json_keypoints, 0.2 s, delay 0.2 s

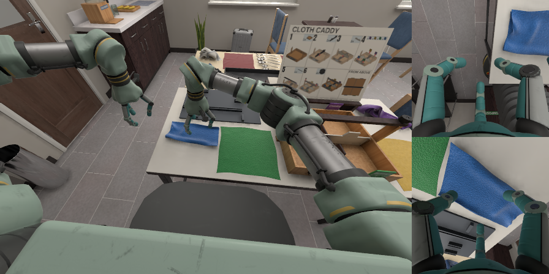R 522 81 71, -1 -1 -100, 5 100 -1, 92, tips 0 -54 147, 47 27 147, -47 27 147. L 486 312 139, 0 0 -100, 49 -87 0, 59, tips 0 38 147, 33 -19 147, -33 -19 147. Base. Head 5 52. Camera 101 9 530, 61 5 -79, 9 -100 0
{"right": {"points": [523.0, 81.6, 191.2, 519.5, 25.0, 71.5, 525.2, 137.0, 70.9], "thumb": [0.0, -54.1, 146.7], "index": [46.9, 27.1, 146.8], "middle": [-46.8, 27.0, 147.0]}, "left": {"points": [486.2, 311.9, 258.8, 505.2, 277.2, 138.8, 466.2, 346.4, 138.8], "thumb": [0.0, 37.6, 146.5], "index": [32.8, -19.1, 146.7], "middle": [-32.6, -18.7, 146.7]}, "base": [0.0, 0.0, 0.000], "head": [0.086, 0.908]}

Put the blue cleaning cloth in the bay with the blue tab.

{"right": {"points": [524.9, 117.0, 160.5, 520.1, 58.9, 40.6, 529.3, 174.6, 40.4], "thumb": [0.0, -55.8, 146.7], "index": [47.9, 27.6, 146.8], "middle": [-49.0, 28.1, 147.0]}, "left": {"points": [486.3, 311.7, 258.9, 505.3, 276.9, 138.9, 466.2, 346.3, 139.0], "thumb": [0.0, 37.7, 146.5], "index": [32.8, -19.2, 146.7], "middle": [-33.0, -18.4, 146.7]}}
